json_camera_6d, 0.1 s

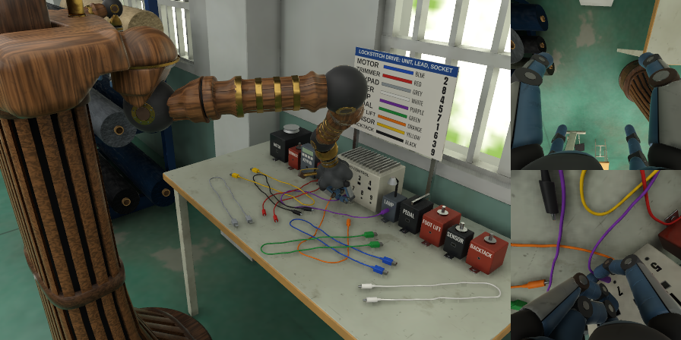R 311 107 1570, 33 73 60, 76 -58 29, 0, tips 0 33 125, 10 -1 164, 0 -29 67, -9 -1 163. L -573 -405 1880, 2 89 45, 99 4 -13, 195, tips 0 110 179, 110 0 179, 0 -110 179, -110 0 179. Base. Camera 1640, -2 -89 -45
{"right": {"position": [0.311, 0.107, 1.570], "rotation": [-0.564, -0.360, 0.743, 0.759, -0.581, 0.294], "gripper": 0.000, "thumb": [0.000, 0.033, 0.125], "index": [0.010, -0.001, 0.164], "middle": [0.000, -0.029, 0.067], "ring": [-0.009, -0.001, 0.163]}, "left": {"position": [-0.573, -0.405, 1.880], "rotation": [0.136, -0.448, 0.883, 0.990, 0.042, -0.131], "gripper": 0.195, "thumb": [0.000, 0.110, 0.179], "index": [0.110, 0.000, 0.179], "middle": [0.000, -0.110, 0.179], "ring": [-0.110, 0.000, 0.179]}, "base": [0.000, 0.000, 0.000]}

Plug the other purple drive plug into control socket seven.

{"right": {"position": [0.313, 0.106, 1.572], "rotation": [-0.564, -0.361, 0.743, 0.759, -0.581, 0.294], "gripper": 0.000, "thumb": [0.000, 0.035, 0.122], "index": [-0.003, 0.000, 0.153], "middle": [0.001, -0.010, 0.036], "ring": [0.005, -0.001, 0.151]}, "left": {"position": [-0.573, -0.405, 1.880], "rotation": [0.136, -0.448, 0.884, 0.990, 0.041, -0.131], "gripper": 0.195, "thumb": [0.000, 0.110, 0.179], "index": [0.110, 0.000, 0.179], "middle": [0.000, -0.110, 0.179], "ring": [-0.110, 0.000, 0.179]}, "base": [0.000, 0.000, 0.000]}
